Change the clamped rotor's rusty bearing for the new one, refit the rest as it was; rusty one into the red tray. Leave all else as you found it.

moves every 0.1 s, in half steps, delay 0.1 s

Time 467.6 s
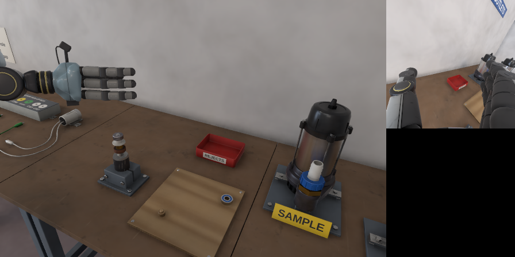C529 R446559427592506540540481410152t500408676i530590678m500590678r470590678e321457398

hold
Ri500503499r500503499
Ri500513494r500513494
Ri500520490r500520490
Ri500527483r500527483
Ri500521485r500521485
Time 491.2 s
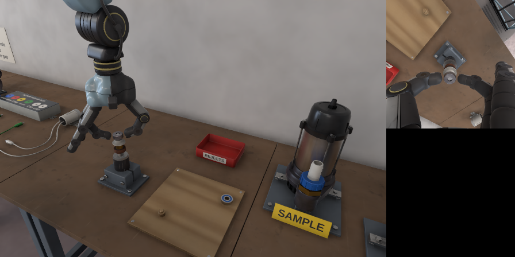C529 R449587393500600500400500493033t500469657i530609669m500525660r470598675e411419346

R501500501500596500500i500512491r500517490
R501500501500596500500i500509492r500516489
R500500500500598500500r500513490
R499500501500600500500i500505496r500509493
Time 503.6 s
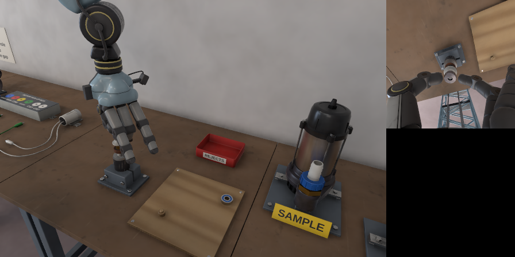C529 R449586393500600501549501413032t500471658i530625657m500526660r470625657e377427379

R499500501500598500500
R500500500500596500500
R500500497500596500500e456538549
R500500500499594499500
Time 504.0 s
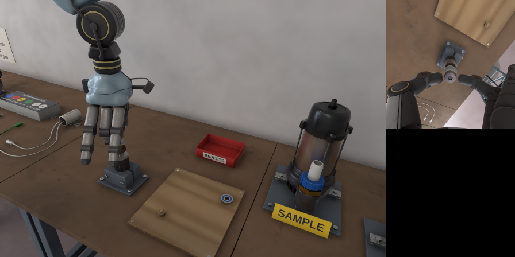C529 R449586393500600500477500403032t500471658i530625657m500526660r470625657e367434389

R499502501499594499500
R500500500500588500500
R500500500500580500500
R500500500500562500500
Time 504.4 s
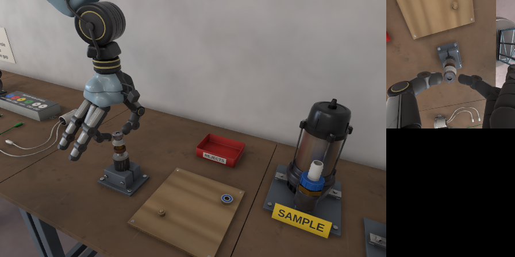C529 R449586393500600500420500440032t500471658i530625657m500526660r470625657e359443399

R500500500500540500500
R501500499500520500500
hold
hold
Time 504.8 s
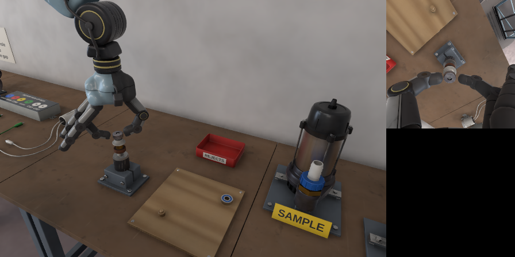C529 R449586393500600500407500463032t500471658i530625657m500526660r470625657e357446401

hold
Rt500502500m500499500
Rt500505500m500495500
hold
Rt500504500m500495500
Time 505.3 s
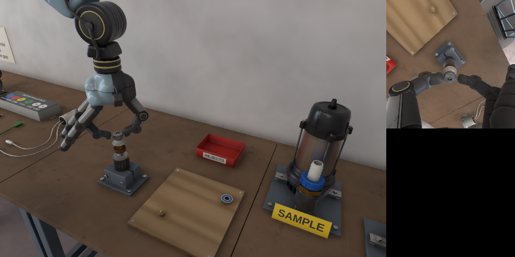C529 R449586393500600500407500463025t500474658i530625657m500523660r470625657e357446401

Rt500498499m500495500
Rt500500499m500498499
Rt500504497i500495504m500493496r500495504
R500500500t500509496i500493506m500488494r500493506
R500500500500498500500t500509496i500493506m500487493r500492506
R500500500500476500500t500510496i500492506m500486493r500492506
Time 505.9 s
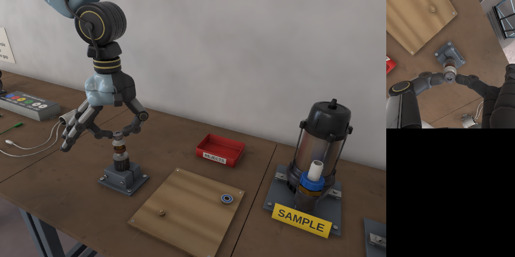C529 R449586393500600500407500463021t500475657i530620661m500519659r470620661e357446401

R500500500500450500500i500492506m500486494r500492506e517478480
R500498497501428501500i500492506r500492505
R499500499500414500500i500492505r500492505
R500500500500408500500i500492505r500492505
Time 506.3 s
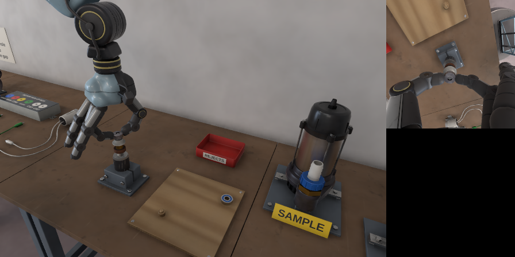C529 R449586393500600500430500428020t500476657i530610668m500519659r470609668e363439394

R500500500499404501500i500493504r500492505
R500500500499402501500i500493504m500486493r500492505e539466457
R500500500500402500500r500492504
R500500500501400501500
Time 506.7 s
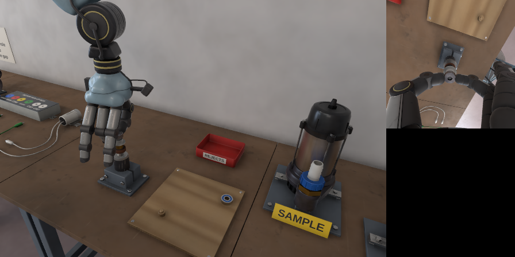C529 R449586393500600500496500400020t500476657i530601674m500519659r470600674e372431384

R500500500501400501500i500497501e540472458
R500500500500400500500
R499500501500398500500i500497501r500498501
R500500500499398501500i500497501
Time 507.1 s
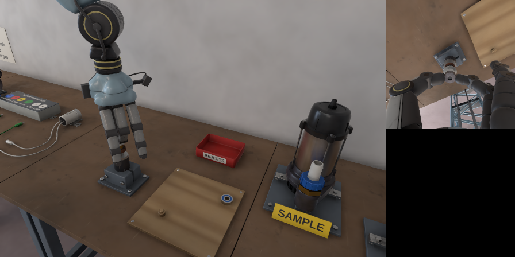C529 R449586393500600500566500425020t500476657i530598675m500520659r470596676e381425375

R500500500500400500500
R499500501500400500500
R500500500501400501500
R499500501499400501500
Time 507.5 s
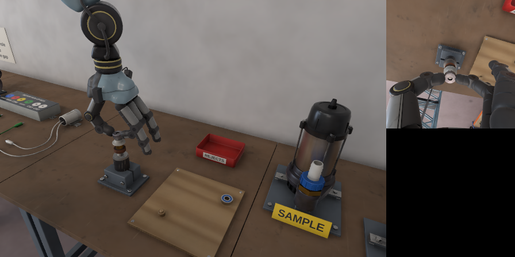C529 R449586393500600500600500492020t500476657i530595676m500520659r470594677e388422367

R499500501500400500500e524492475
R497500500500400500500
R497500500501400501500
R497500500500398503500
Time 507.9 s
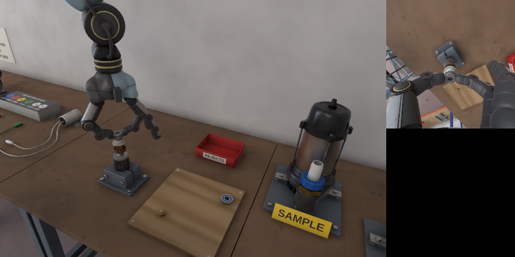C529 R449586393500600500578500563020t500476657i530595676m500520659r470594677e394420362

R497500500500398500500
R497500500500402500500
R497500500500404500500
R499500499500404500500
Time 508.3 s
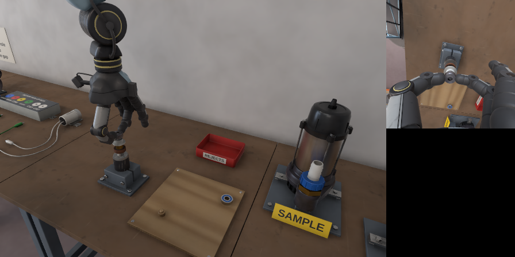C529 R449585393500600500513500599020t500476657i530595676m500520659r470594677e399419356

R499500499500404500500e518498481
R499500499501404501500
R499500499501404501500
R499500499500404500500
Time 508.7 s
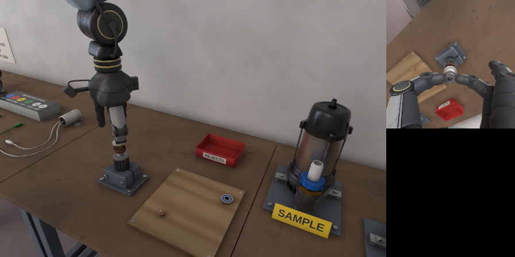C529 R449585393500600500444500583020t500476657i530595676m500519659r470594677e404418351

R499500499500404500500
R499500499500404500500
R499500499500404500500e515500484
R499500499500404500500
